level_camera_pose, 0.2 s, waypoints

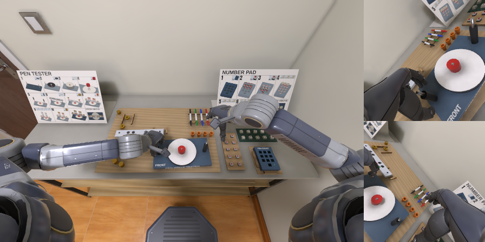R 138 461 330, 0 100 0, -34 0 94, 96, tips 15 -12 123, 21 106 124, 4 106 125, -13 107 122, -28 104 102. L -114 588 299, -3 100 -2, -29 -3 -96, 54, tips 15 -13 124, 24 -81 126, 6 -82 126, -10 -41 65, -22 -39 59. Base. Head 0 52. Camera 673, 0 79 62, 100 0 0
R535615333500600500466500594096t500500500i500500500m500500500r500500500l500500500 L472647325497600498471497404054t500500500i500500500m500500500r500500500l500500500 B500500500 E500500

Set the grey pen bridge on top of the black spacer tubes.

R534615333500600500466500594096 L472644325497600498471497404054t500500501i501501500r500501501
